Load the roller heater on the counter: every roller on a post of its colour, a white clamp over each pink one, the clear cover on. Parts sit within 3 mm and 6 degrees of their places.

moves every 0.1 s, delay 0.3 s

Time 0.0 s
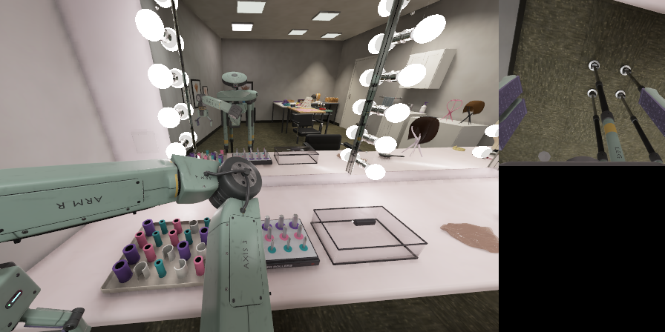C526 R424586279500600500596500530120e493548331 E483526

hold
B504501494
B513502480
B525503463
B535503449
B538503444
B535503448
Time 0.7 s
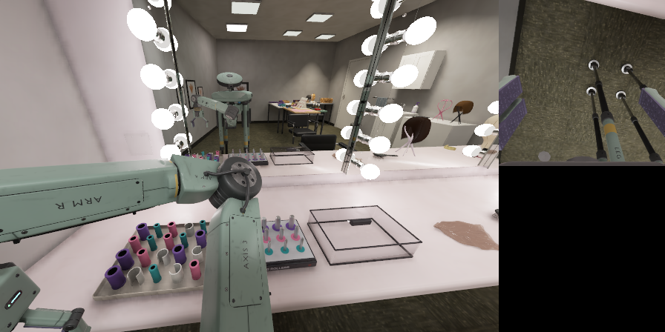C525 R424586279500600500596500530120e492548330 E483526

B527503459
B515502478
hold
hold
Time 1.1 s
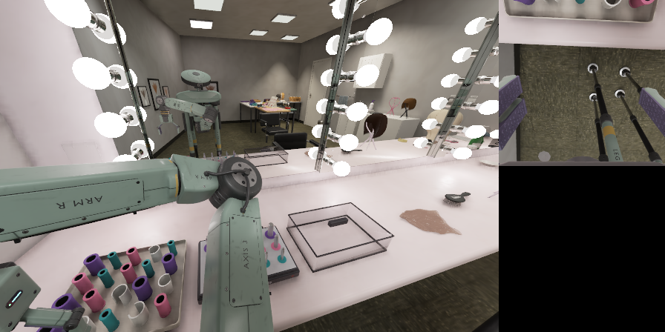C526 R424586279500600500596500530120e492548329 E483526

hold
hold
hold
hold
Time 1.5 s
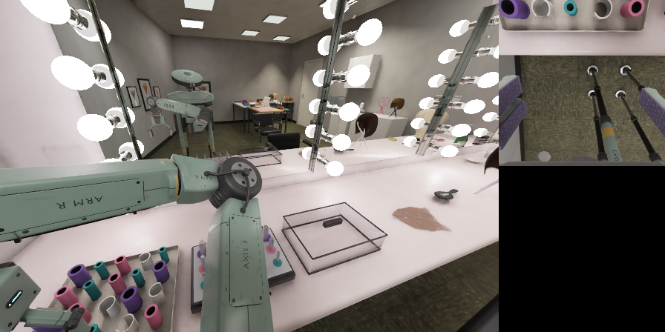C526 R424586279500600500596500530120e493548332 E483526

E504508
E515531
E529560
E539580
E539579
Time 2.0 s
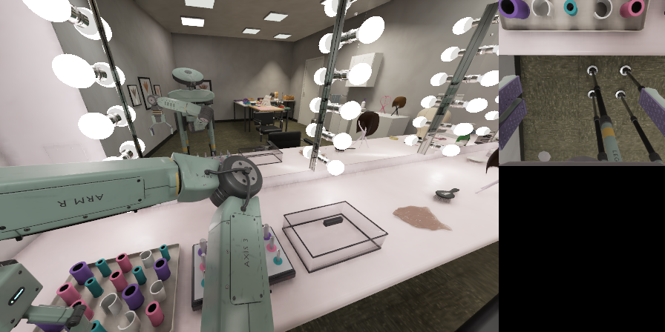C527 R424586279500600500596500529120e494548332 E484527

E528557
hold
hold
hold
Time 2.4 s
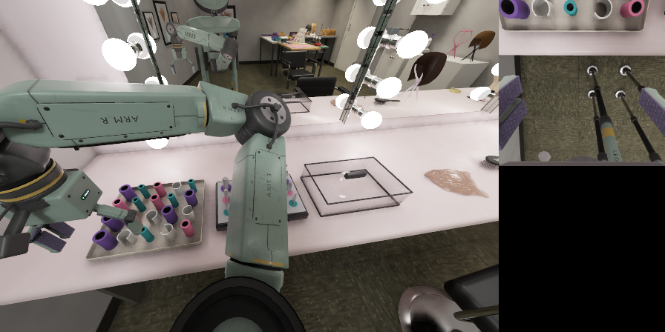C545 R432581293500600500599500514120e509543334 E492545

hold
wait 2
R502502505500500500460
R504505511500500500460
R508511521500500500460
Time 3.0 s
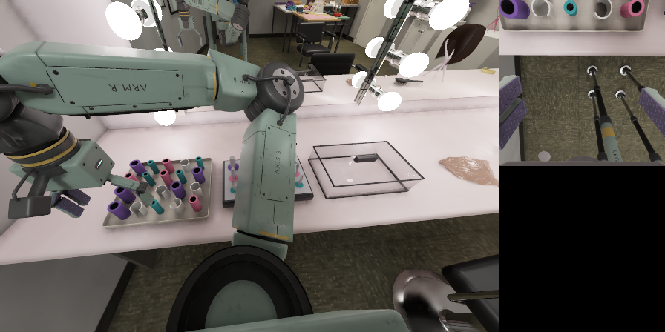C549 R434580296500600500599500511120e513542334 E494549

R511515530500500500460
R513518538500500500460e525520502
R514520541500500500460e531507494
R515521543501500500460e531507493
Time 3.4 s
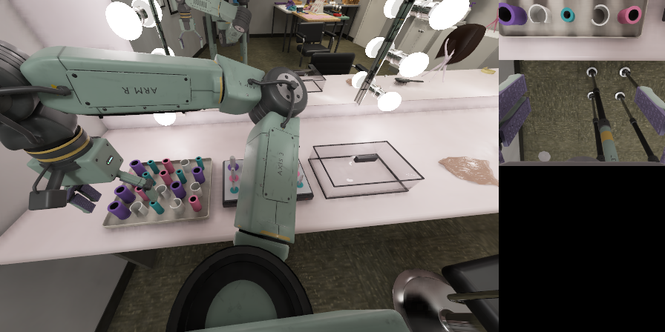C549 R436582301500600500599500510109e516545335 E494549

R516520544501500500461e525512495
R516520544e524504492
R515520543e521502492
R515521543
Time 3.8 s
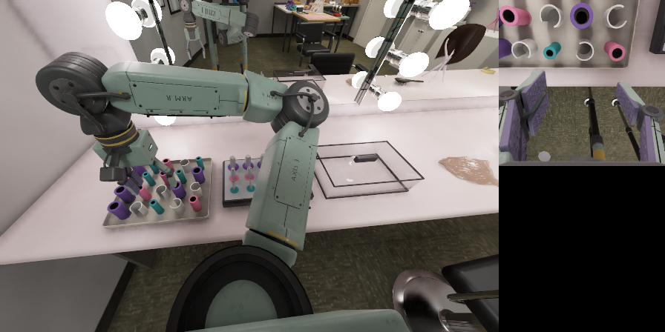C549 R442591319500600499599500511073e528551334 E494549

R515523543
R513523537
R511522530
R507518519
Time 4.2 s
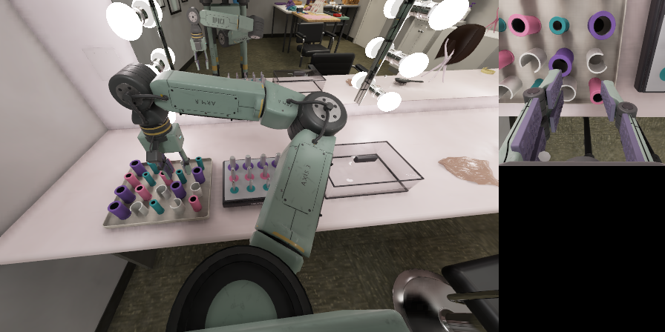C549 R449600338500600499599500511044e537555332 E494549

R503513510
R500506503
R500502500
hold
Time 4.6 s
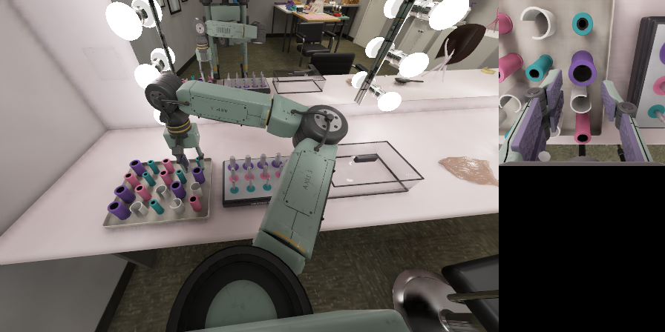C549 R454609351500600499599500511044e541562332 E494549

hold
R499505501
R499511501
R500517500
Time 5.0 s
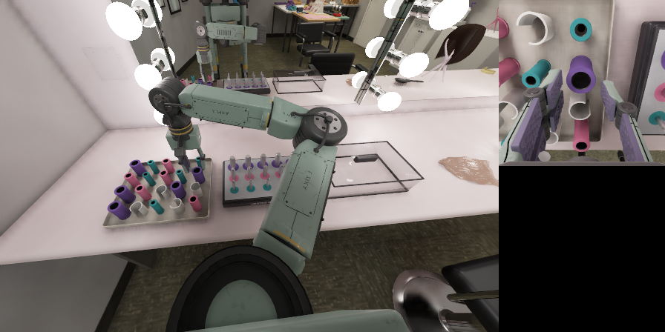C549 R454611352500600500599500511044e541563332 E494549

R500520500
R500517500
R500511500500500500488
R500505500
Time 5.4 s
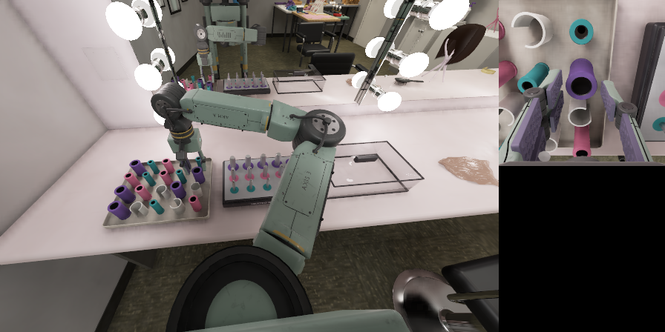C549 R454616352500600500599500511044e541565332 E494549

R500502500
hold
R500500500
R500495500
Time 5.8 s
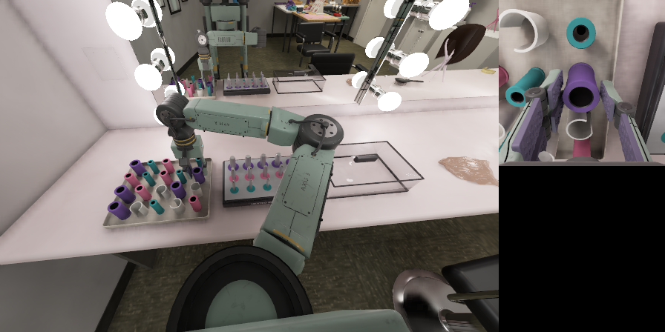C549 R454621352500600500599500511039e541567333 E494549

R500487500
R500474500
R501463500
R506455501
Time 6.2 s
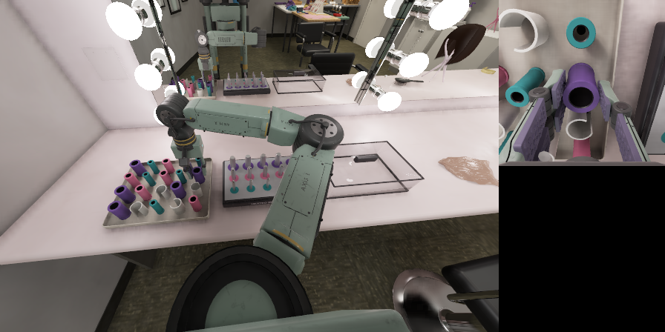C549 R454620352500600500599500511036e541567333 E494549

R513453502
R526460505e517470481
R538471507e526474475
R546483508
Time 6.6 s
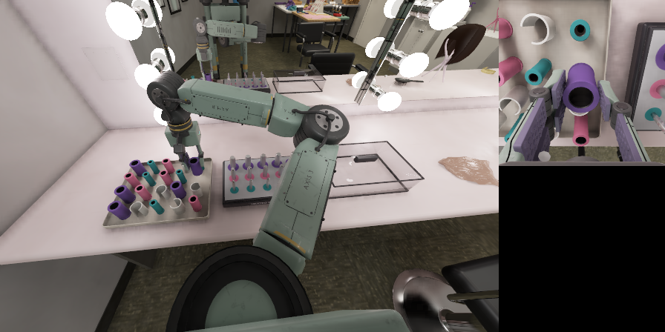C549 R455605352500600500599500511036e541560331 E494549

R549494508
R550498509e532505475
R552499509e530493468
R551500508e527493468
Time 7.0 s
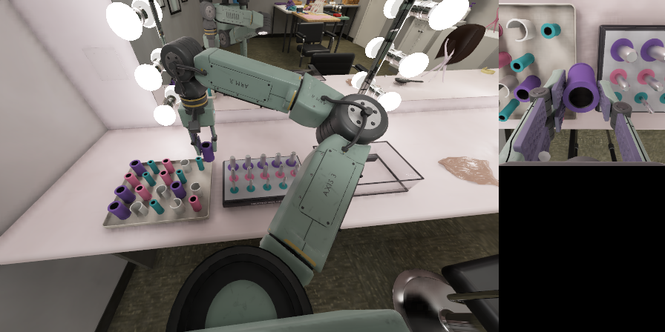C549 R470592355499600500599501511036e552551322 E494549

R550500508e524502473
R552500509
R552500509e519499473
R550500509e515491472
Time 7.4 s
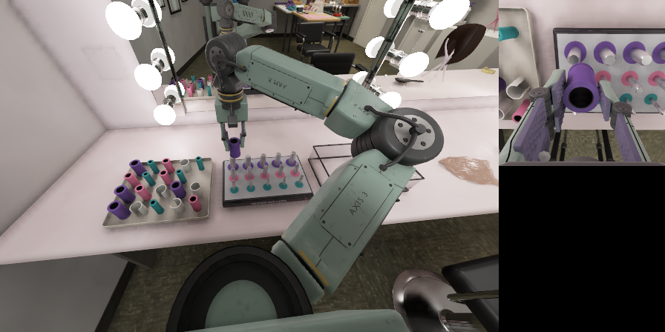C549 R492591359499600500599501511036e565551310 E494549

R551500509e514496475
R550500508
R551501508
R547503508
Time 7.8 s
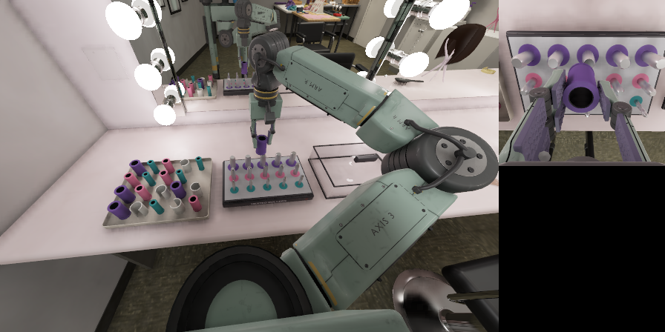C549 R515591363500600500599501511036e574551298 E494549

R539505507
R525508505
R512510502
R504507501
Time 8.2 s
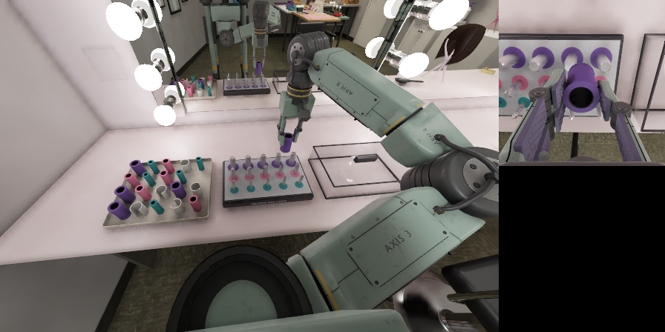C549 R536592367499600500599501511036e579554290 E494549

hold
hold
hold
hold
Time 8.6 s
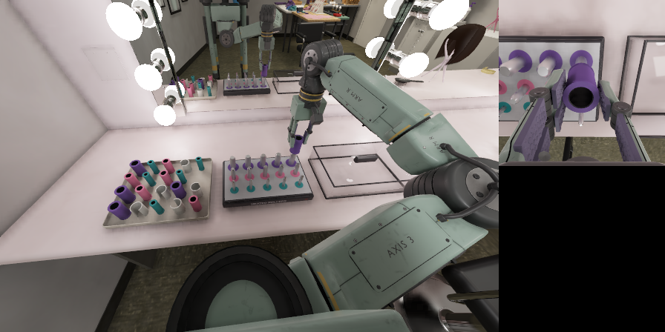C549 R544596368500600500599500511036e581557288 E494549

R499504500
R499510500
R500516500
R500520500
R500525500
R500527500
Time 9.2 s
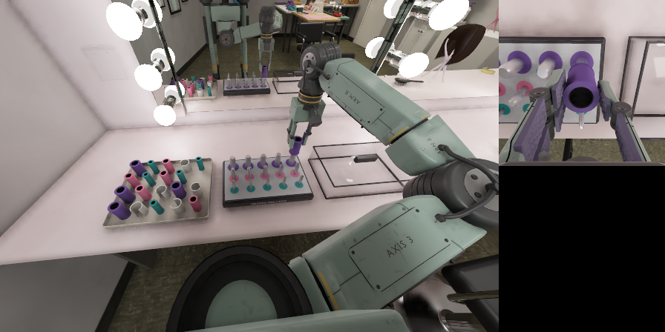C549 R543598368500600500599500511036e581558289 E494549

R500521500
R500514500501500500510
R500507500500500500508
hold
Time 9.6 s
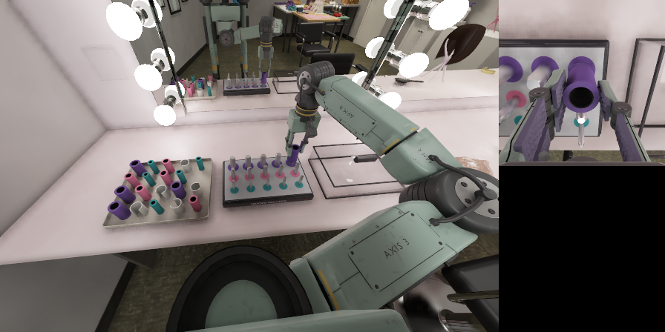C549 R543608368500600500599500511036e582563288 E494549

hold
hold
hold
R500496500
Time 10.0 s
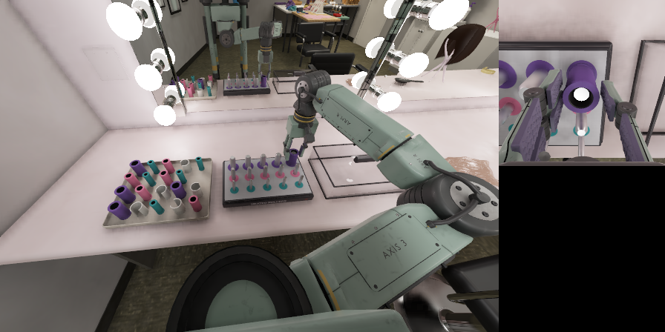C549 R543612368500600500599500511044e583565288 E494549

R500490500
R500482500
R497477499500501500500
R484477495500505500500
R468481490500510500500
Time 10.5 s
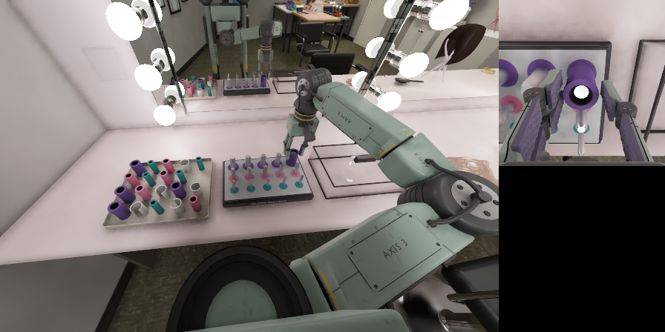C549 R543610368500600500599500511044e582564288 E494549

R458490487500513500500
R451498486500514500500e492487509
R451502485500514500500e490486511
R451502485500514501500
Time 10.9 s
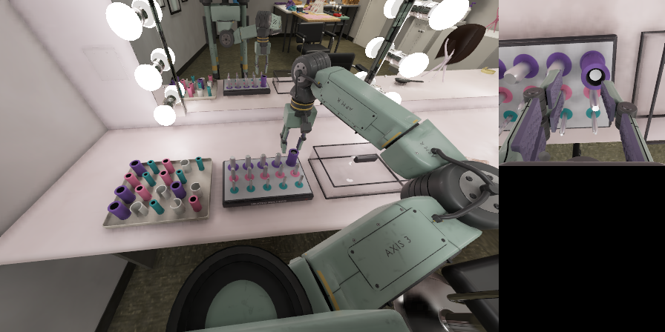C549 R537601366500600500600500503044e581558289 E494549

R450502485500514501500
R450503485500514501500
R450503485500514501500
R451502485499514501500
